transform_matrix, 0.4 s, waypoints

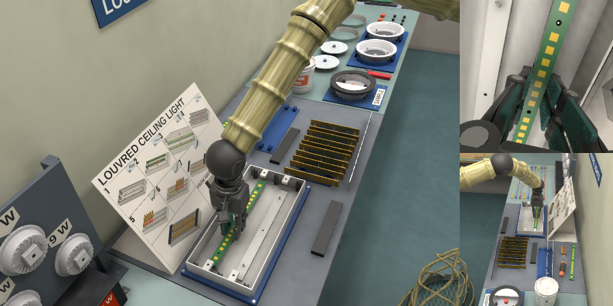R 771 194 36, 0 0 -100, 99 -12 0, 21. Camera 515 742 812, 31 -69 -66, -94 -34 -8
matrix: 0.122 0.993 0.003 0.771 0.993 -0.122 0.000 0.194 0.000 0.003 -1.000 0.036; gripper: 0.021

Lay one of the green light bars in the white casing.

matrix: 0.124 0.992 0.004 0.771 0.992 -0.124 0.001 0.194 0.001 0.004 -1.000 0.027; gripper: 0.000
